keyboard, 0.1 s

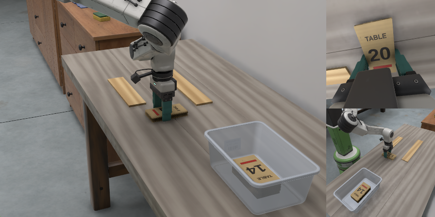R -2 685 1376, 0 100 0, 40 0 -92, 66. Base. Camera 1498, 0 44 90, 100 0 0

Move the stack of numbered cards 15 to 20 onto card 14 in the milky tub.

> r5 x15
